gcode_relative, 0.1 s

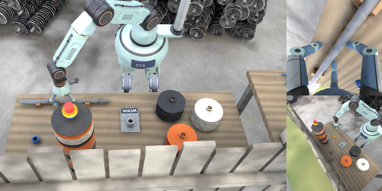R 292 -451 30, 0 0 -100, 100 0 0, 72, tips 0 -44 146, 38 22 146, -38 22 146. Base. Camera 1224 -177 1335, -59 10 -80, 7 99 7

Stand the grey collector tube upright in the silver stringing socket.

G91 G1 X0.0 Y0.0 Z0.0 A0.0 B0.0 C0.0 S52.9
M100 (thumb) 0.0 1.2 0.7
